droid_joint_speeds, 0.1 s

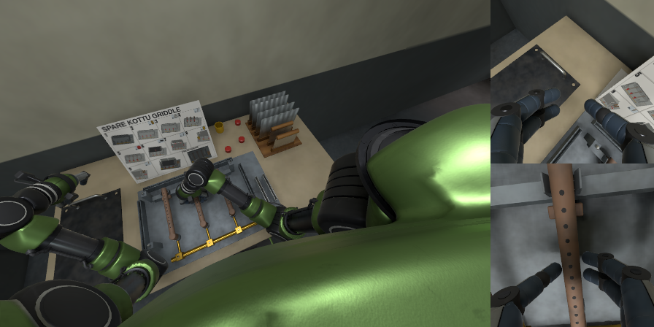R joints -40 2 117 29 -90 139, 364 91 63, 0 1 -100, -1 -100 -1, 25, tips 0 -22 144, 12 21 147, -12 21 146. L joints 36 10 139 43 -106 110, 482 415 256, 47 31 -83, 62 -78 6, 30, tips 0 24 145, 12 -23 147, -12 -23 147. Torso joints 583. Base. Camera 93 -24 770, 44 -19 -88, -39 -92 0

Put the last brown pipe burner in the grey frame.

[0.00, 0.00, 0.00, 0.00, 0.00, 0.00, 0.76, 0.000, 0.011, 0.001, 0.000, 0.000, 0.000, 0.000, 0.000, 0.000, 0.00, 0.00, 0.00, 0.00, 0.00, 0.00, 0.77, 0.000, 0.000, 0.000, 0.000, 0.000, 0.000, 0.000, 0.000, 0.000, 0.000, 0.000, 0.000, 0.00]
